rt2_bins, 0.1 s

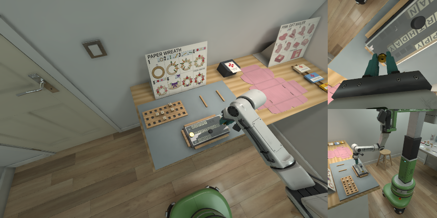R 610 -240 80, -1 -1 -100, 48 88 -1, 24. Base. Head -20 61. Camera 504 172 671, 46 -17 -87, -34 -94 0

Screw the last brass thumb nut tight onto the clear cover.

0 128 128 128 126 128 89 229 128 128 128 128 128
